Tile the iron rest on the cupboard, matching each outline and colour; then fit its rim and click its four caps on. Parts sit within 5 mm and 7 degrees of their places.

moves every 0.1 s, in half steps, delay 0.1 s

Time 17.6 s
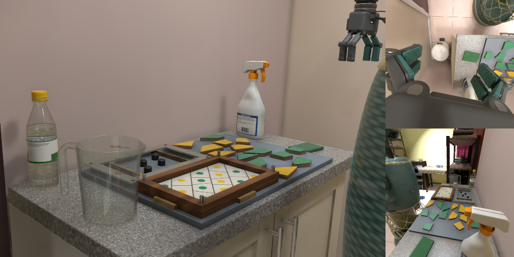C513 R629515565501600500417501444112e599425454

hold
R493502498
R484506495e506496494
R466512492500508500500e513492488
R447516485500520500460e511492482
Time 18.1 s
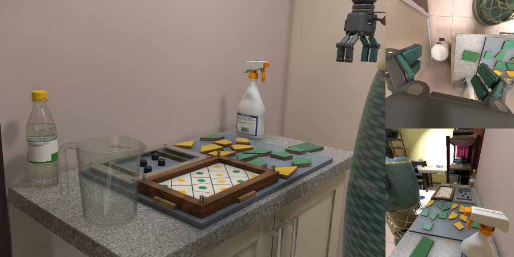C513 R627516565501600500417501444112e599425453

R427522481500526500460e510492478
R409528478500528500460e499496477
R402532476500530500474e498498482
R402532476500530500500e501498485
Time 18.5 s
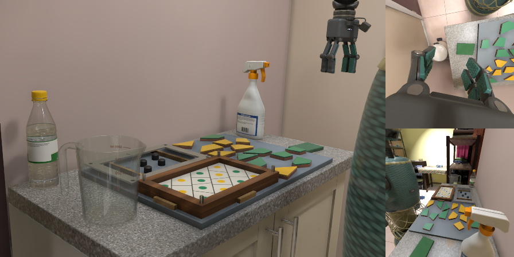C513 R610521561501600500408501462064e600423449

R404532476499528503500e501498491
R404532476499528503500e506496498
R402532476501528502500e500500500
R403532478501528502500e499502504
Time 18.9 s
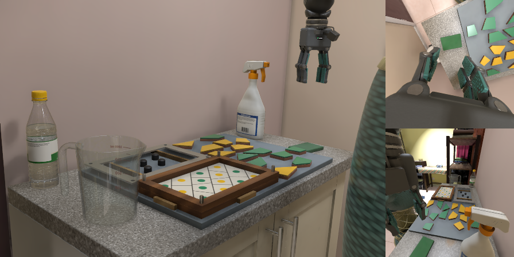C513 R586530555501600500401501486053e599423446

R402534476499530503500e507500515
R405534478498530501500e513498521
R405532478500528500500e513500527
R400532477501528502500e510502530
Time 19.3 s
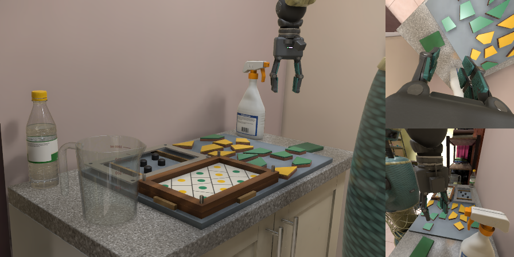C513 R568536551502600500400502505053e599424449

R402532476501530502500e497506530
R405532478501530502500e486512528
R403532478499528503500e486514534
R404532476499528503500e491514543
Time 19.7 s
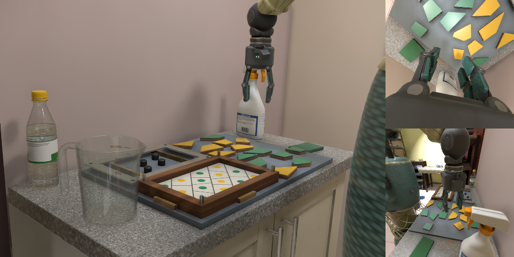C513 R546543546501600500404501527053e598426455

R405532478501528502500e490516547
R405532478501528502500e474524538
R405534478498528501500e468528537
R402534476500530500500e467530540
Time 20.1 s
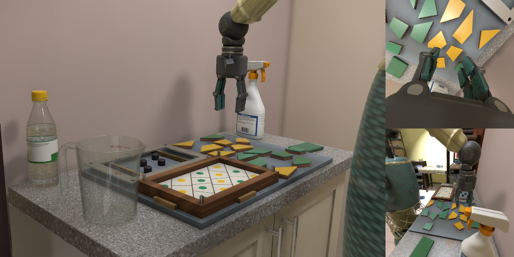C513 R525550541501600500412501547053e593430463

R403536478501530502500e464532539
R407538479501528502500e465536543
R419540482501528502500e465536536
R439544486499528503500e470534531
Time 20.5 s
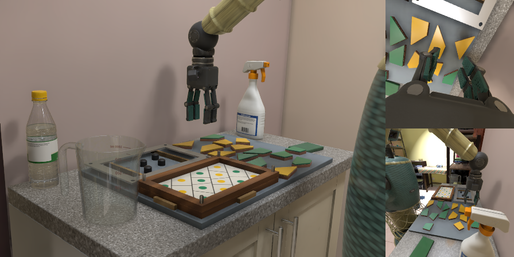C513 R504559536501600500424501565053e585437471

R462542491499526503500e476526524
R484534497500520500500e483518512
R496524499
R500516500501504502500
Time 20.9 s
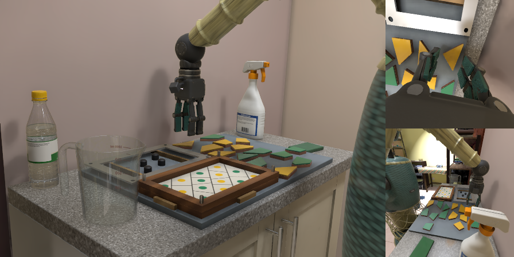C513 R497567534501600499436501577053e579443476

R500508500
R502504499
hold
hold
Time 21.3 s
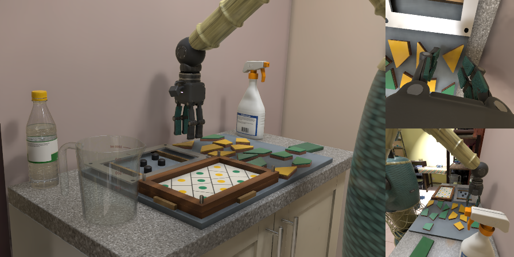C513 R497569534500600499437500578053e578444476

R500502500
R498520501
R496536501
R498534501
R500522500
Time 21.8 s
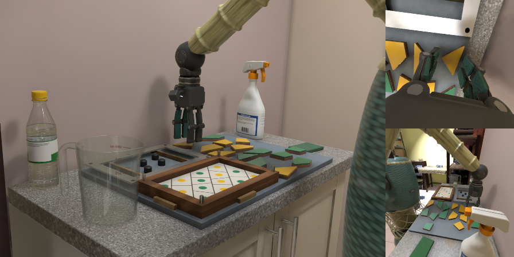C513 R497574535500600499437501578053e575447478

hold
hold
R500500500500500500478
hold
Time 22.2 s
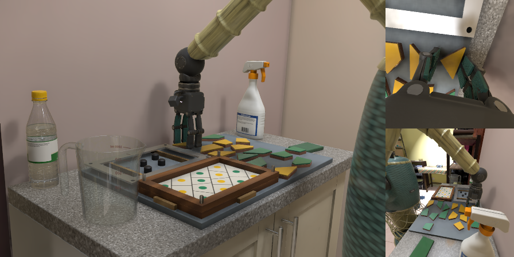C513 R497576535500600499437501578053e575447478

hold
hold
R500498500
R500488500
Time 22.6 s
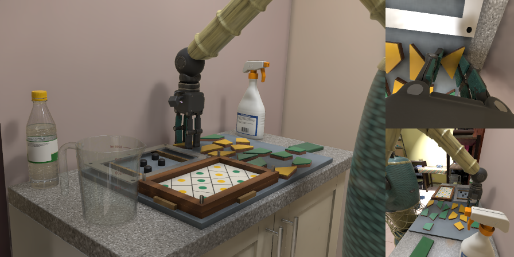C513 R497576535500600499437501578037e575447478

R501474497500498500490
R505454490500486500500
R514442477500476500500
R530448450500472500500
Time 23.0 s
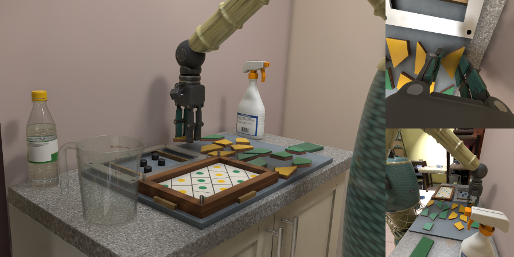C513 R497569533500600500432500573037e578445477

R545464425500470500500e557450469
R552480414500470500500e559452469
R556492411499470498500e555458468
R557500408497470499500e553462468
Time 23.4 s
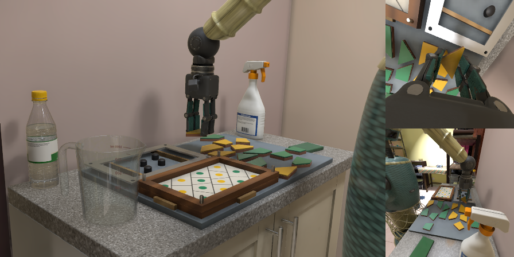C513 R507562517500600500417500556037e590434470

R554500407497470499500e551466469
R555498409499470498500e552468471
R557500408499470498500e554470470
R557500408498470501500
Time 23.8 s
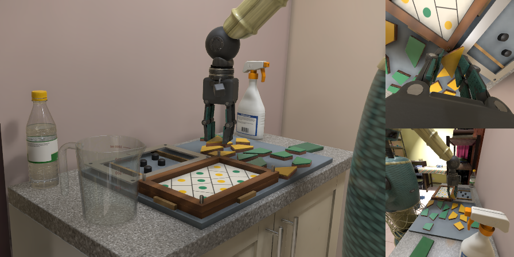C513 R520562498500600501407500536037e601426462

R557500408498470501500
R556498411497470499500
R554498412497472499500
R547502422497470499500e546484487
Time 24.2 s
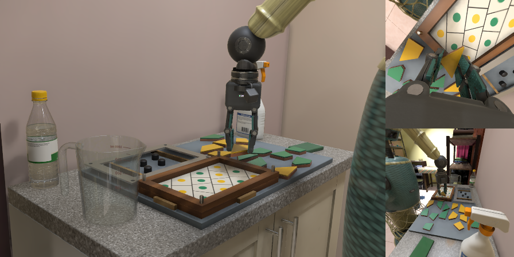C513 R532562478500600500401500514037e612420454

R538504440500472500500e539494517
R521514466500478500500e522504541
R507524487497484499500
R499522498497490499500
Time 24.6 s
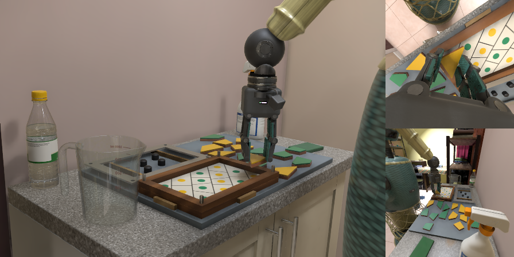C513 R539564467500600501400500495037e620418456

R497514499
hold
R500502500
hold
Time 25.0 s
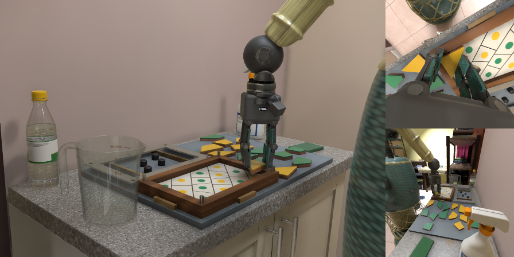C513 R539567467501600500400501492037e618420459

hold
hold
R498506501500502500500
R497512503
R497512503
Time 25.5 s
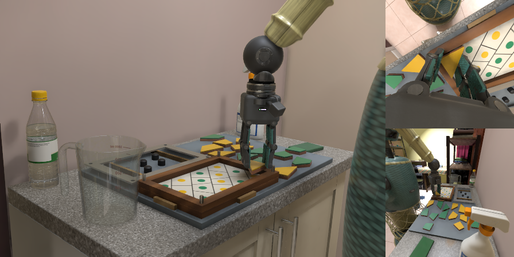C513 R538568467501600500400501493037e617420459

R498510501
R500508500
R500506500
hold
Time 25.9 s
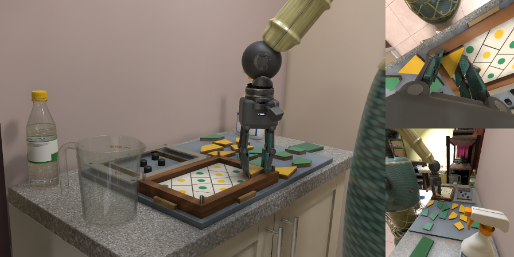C513 R538570467501600500400501493037e615421459

hold
hold
R504500499
R506500500
hold
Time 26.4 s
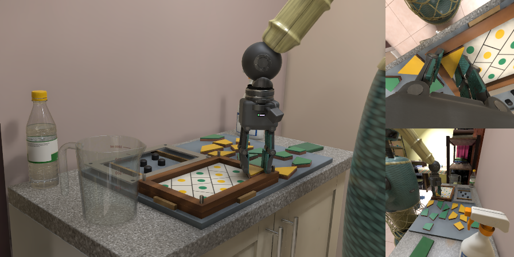C513 R538571467501600500400501493037e615421459

R502502499500500500510
R499502498500500500509
hold
hold
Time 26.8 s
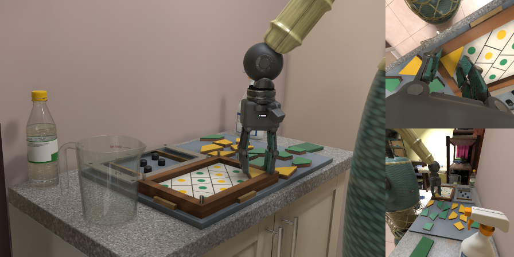C513 R539571467501600500400501493047e615421459

R502498499
R500486500
R501472502500502500500
R503470516500514500500
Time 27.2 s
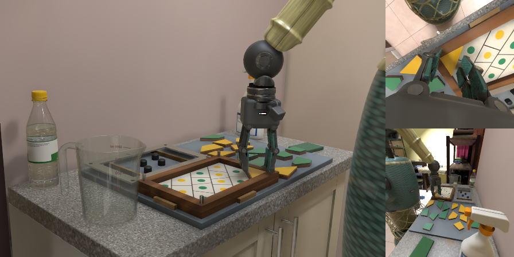C513 R539569467501600500400501493046e616420459

R506478534500526500500
R511490562500532500500e513500508
R516496583500534500500e509504522
R519500593500532500500e506504525
